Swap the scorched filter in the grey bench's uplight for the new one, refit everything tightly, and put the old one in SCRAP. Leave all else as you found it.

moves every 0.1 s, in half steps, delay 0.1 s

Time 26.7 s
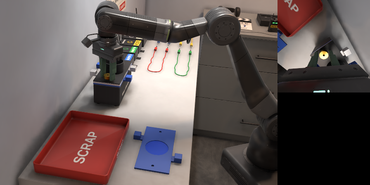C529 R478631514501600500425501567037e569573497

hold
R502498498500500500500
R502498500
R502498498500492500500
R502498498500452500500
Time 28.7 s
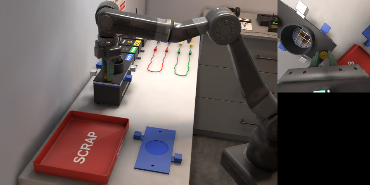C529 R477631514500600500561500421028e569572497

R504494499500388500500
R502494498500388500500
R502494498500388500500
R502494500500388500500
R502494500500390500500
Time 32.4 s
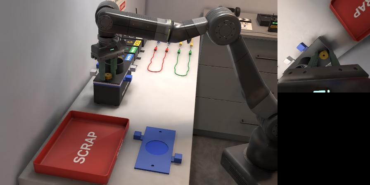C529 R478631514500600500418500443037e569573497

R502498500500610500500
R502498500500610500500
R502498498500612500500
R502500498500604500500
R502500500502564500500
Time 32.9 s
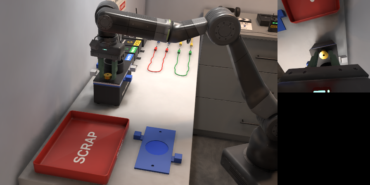C529 R478631514501600500409501543037e569573497

R502498500502524502500
R502498500500504502500
hold
R502498500500498500463
hold
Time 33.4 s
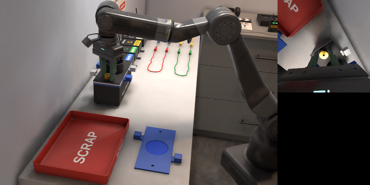C529 R478631514500600500426500567037e569573497

R502498498500500500500
hold
R502500500
hold
R504500501500492500500
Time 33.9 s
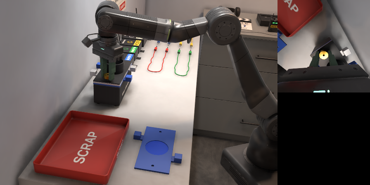C529 R477631514500600500425500567029e569573497

R504498501500454500500
R504498501500412500500
R504498501500392500500
R504498501500388500500
R504496501500388500500
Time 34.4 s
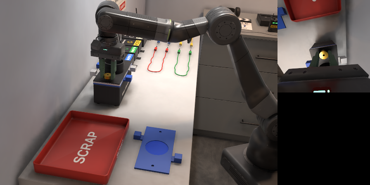C529 R478631514500600500402500518029e569572497

R504496501500390500500
R504496501500390500500
R504496501500388500500
R504496501500388500500
R502496500500388500500
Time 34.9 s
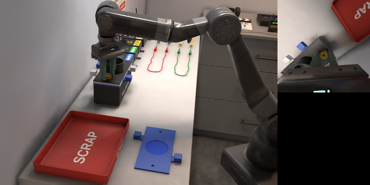C529 R478631514500600500435500424029e569572497

R502496500500388500500
R502496502500390500500
R502496502500390500500
R502496500500388500500
R502496500500388500500
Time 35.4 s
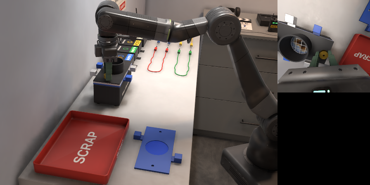C529 R478631514500600500533500406029e569573497

R502496500500388500500
R502496500500388500500
R502496500500390500500
R502494500500390500500
R502494500500388500500
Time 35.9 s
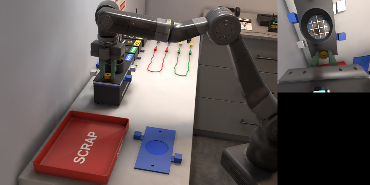C529 R478630514500600500598500481029e569573497

R502492500500388500500
R502492500500388500500
R502490500500390500500
R502490500500398500500
R502492498500434500500
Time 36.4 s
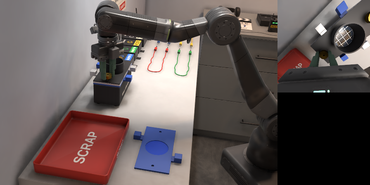C529 R477630514500600500566500575029e569573497

hold
hold
hold
R502494500
R502486500
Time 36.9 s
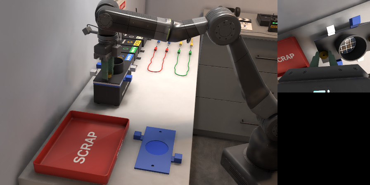C529 R477629514500600500541500591029e569573497

R502482500
R504480499
R509474498500504500500
R514470493500512500500
R528476485500538500500
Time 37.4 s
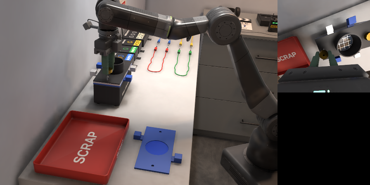C529 R478624513500600500544500590029e569573497

R542484476500566500500
R553496471500584500500
R558508468500594500500
R559516466500600500500
R556522467500602500500
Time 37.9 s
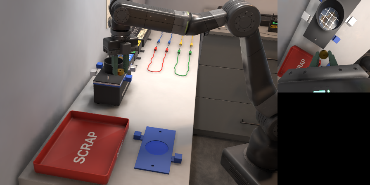C529 R490623506500600500591500541029e581565495

R551532470500602500500
R549540474500600500500
R542548478500600500500
R532556482500602500500
R523562489498602500500
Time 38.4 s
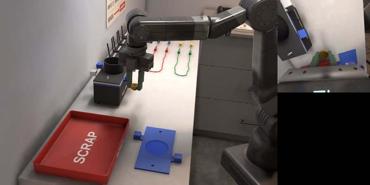C529 R503634498500600501586501449029e594559492

R518562492498600500500
R511560494500592500500
R507554497500580500500
R504544499500552500500
R504534501500524500500
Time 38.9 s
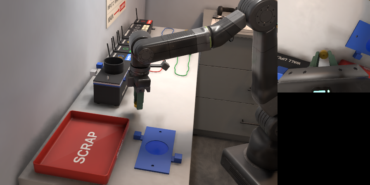C529 R506650496500600500520500402029e593559492

R502526500500508500500
R502520500
R502510500
hold
hold
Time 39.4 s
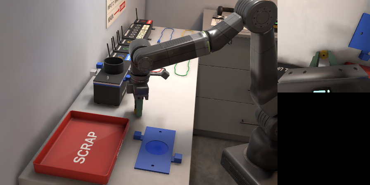C529 R506656496500600500514500401029e591560491

R502498502500500500515
hold
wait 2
R502498500
R502488500
R502474500
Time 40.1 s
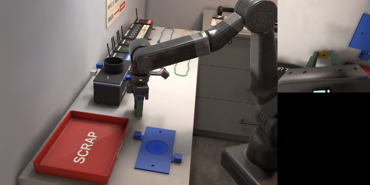C529 R506656497500600500514500401044e591560491

R500458500500506500500
R500448502500516500500
R498436508500538500500
R497428516500562500500
R493424525500580500500
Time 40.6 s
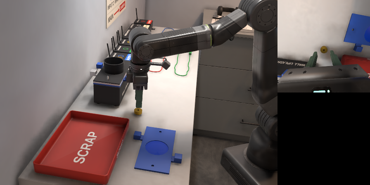C529 R506644497500600500499500400044e594559492

R491428533500592500500
R487436542500596500500
R485442550500596500500
R482450557500598500500
R480458563502598500500
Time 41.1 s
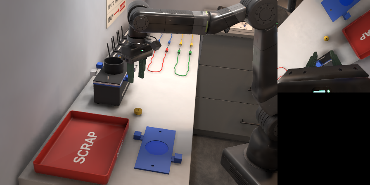C529 R503626507500600500425500434044e594559495

R477470569502596500500
R476478573500596500500
R476484575500596500500
R476490575500596500500
R476494575502596500500
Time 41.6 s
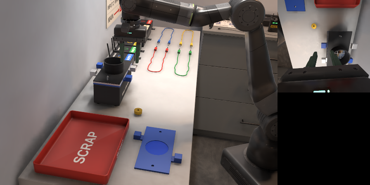C529 R496618526501600500402501519044e585563501

R476498575502598500500
R476502575502598502500
R476504573502594502500
R480504563500580500500
R484506554500562500500
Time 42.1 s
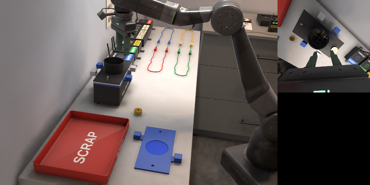C529 R489618546500600500455500589044e574570510

R490504539500538500500
R493500523502516500500
R498498510
hold
hold
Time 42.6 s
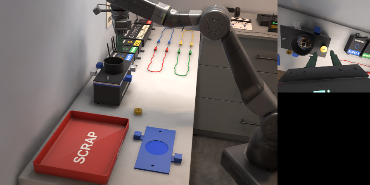C529 R486619555500600500485500599044e568575515

hold
R502510498
R502524498
R502542500
R502552500
R502544498
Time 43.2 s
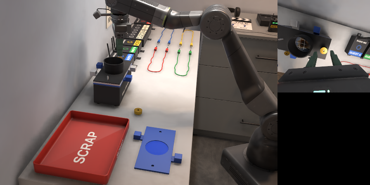C529 R486624555500600500485500599044e569575515

R502526498
R504510499
hold
R502498498
hold
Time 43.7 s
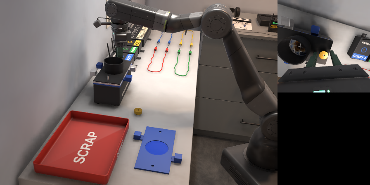C529 R486632555500600500485500599044e569574515

R502498498500500500460
R502498500500500500460
R502498500500500500460
hold
R502498498500500502471
hold
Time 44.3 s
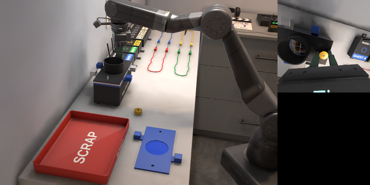C529 R486632555500600500485500599029e569574515

R502498498500492500500
R502496500500454500500
R502496500500412500500
R502496500500392500500
R502496500500388500500
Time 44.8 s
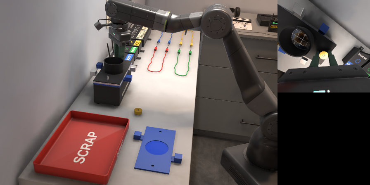C529 R486632555500600500444500583028e569574515

R502494500500388500500
R502494500500390500500
R502494500500390500500
R502494500500388500500
R502494500500388500500
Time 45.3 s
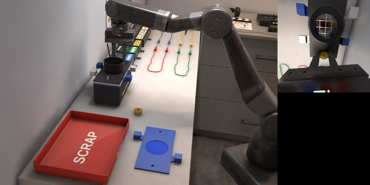C529 R486632555500600500400500493028e570574515

R500494500500390500500
R500494500500390500500
R500494500500388500500
R500494500500388500500
R500494500500388502500
